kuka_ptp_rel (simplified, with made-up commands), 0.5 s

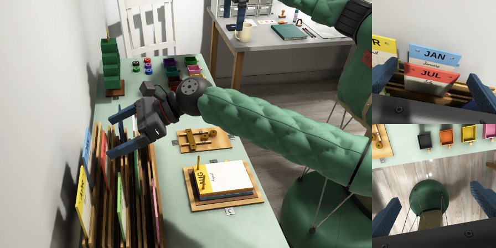R joints 107 52 -78 120 -68 106 -108, 608 -206 314, 0 0 -100, 0 -100 0, 110. L joints 98 41 -95 93 -143 51 -110, 1035 189 221, 90 -7 -43, -8 -100 0, 110. Torso joints 525. Camera 1006 752 684, -19 -76 -62, -97 24 1

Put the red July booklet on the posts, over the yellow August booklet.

L: PTP_REL {A1 -0.60, A2 -0.68, A3 -0.06, A4 -1.38, A5 -0.34, A6 -0.79, A7 -0.08}
